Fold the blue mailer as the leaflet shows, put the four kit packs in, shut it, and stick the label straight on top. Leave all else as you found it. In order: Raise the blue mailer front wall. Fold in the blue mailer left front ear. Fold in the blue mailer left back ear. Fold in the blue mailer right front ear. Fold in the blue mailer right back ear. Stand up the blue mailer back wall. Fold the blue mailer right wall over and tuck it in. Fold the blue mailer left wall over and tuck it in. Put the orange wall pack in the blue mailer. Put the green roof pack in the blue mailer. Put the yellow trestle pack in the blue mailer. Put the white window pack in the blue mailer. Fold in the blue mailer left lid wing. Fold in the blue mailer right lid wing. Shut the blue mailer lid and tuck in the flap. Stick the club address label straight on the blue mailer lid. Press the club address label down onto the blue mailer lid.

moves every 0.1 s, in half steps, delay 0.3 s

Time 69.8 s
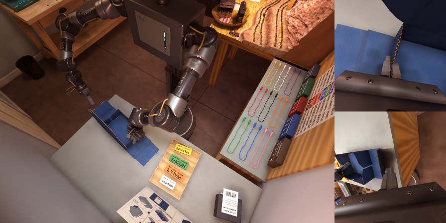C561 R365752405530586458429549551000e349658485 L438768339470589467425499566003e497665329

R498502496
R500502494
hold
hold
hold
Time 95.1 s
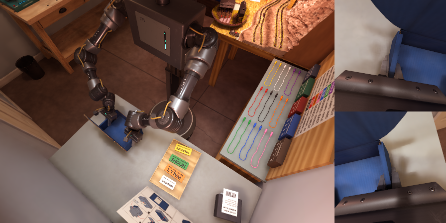C561 R392768372474591467423500563009e374682444 L436767336475592469422500563009e499668330

L498536499489500509500
hold
R497512497492500506511 L498536499489500509510
L500536497488498508506
L500536497486498507500
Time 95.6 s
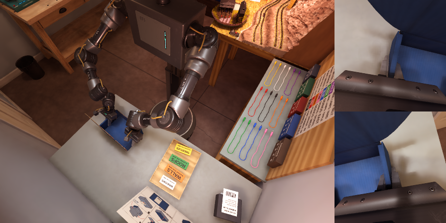C561 R392768372474591468423500564009e374682443 L436768336473591467422500563010e499669330

R497512497 L500534497
R497512497495500506504 L498530496485498508509
R497510500496500505500 L497516497491500508500
R497500500 L497498500495500509500
R503472505 L502468504
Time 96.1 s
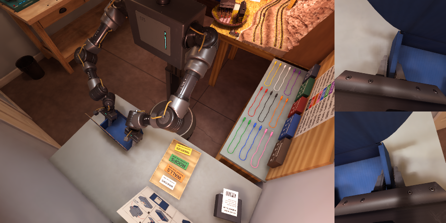C561 R392767372473590466423501564020e374682444 L436768335475591467422501563015e499670331

R508438512 L506434511
R513412519 L513410516493500505500
R514408523499496502503e479456487 L523408517497496503504e501450480
R506422524501484498500e464434493 L548422496507474501500e515454476
R492440525507472495504e451430514 L574442469516450500509e535454469
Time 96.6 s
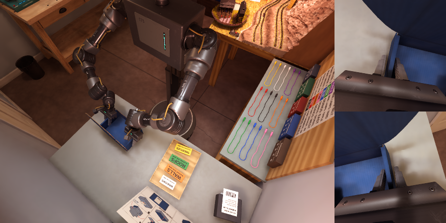C561 R392762373472590466423500564024e372681445 L437762337472590466422500563024e501667328

R478452526509466492500e448442539 L594466449520438501500e551452465
R469456524509464489503e450452552 L601486444520434501504e564454463
R462460523509464489500 L602500440520434501500e578472467
R459462520506462490500 L599506437521434503505
R456466517506462490500 L596510432521434503500
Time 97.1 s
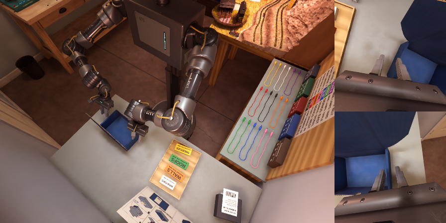C561 R392743379481591463413501550028e363667447 L451744333479592467408493539033e508654321

R454468516508464491505 L591514431523436501505
R453466515508464491500 L587516427521436503500
R456470517508466491500 L587516424521436503504
R472480511504478493500 L585514426521438503500
L585514426521436503505e562494501
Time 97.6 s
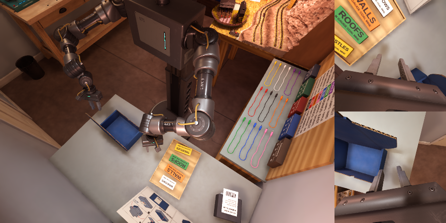C561 R381733384500594466402507519036e353657460 L475745317494597477403489480047e531651314

L585516426520436501500
L580514429519440503500
L550508454511462502500
hold
L500500500
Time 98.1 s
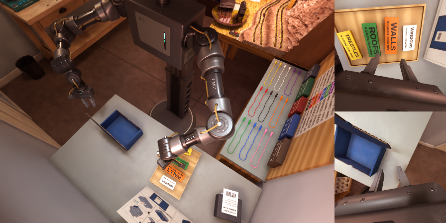C561 R375729386510595470401511503036e351653464 L498749298500600495430497428056e549650314

hold
hold
L500500500
L500498500
R502498501 L500496503
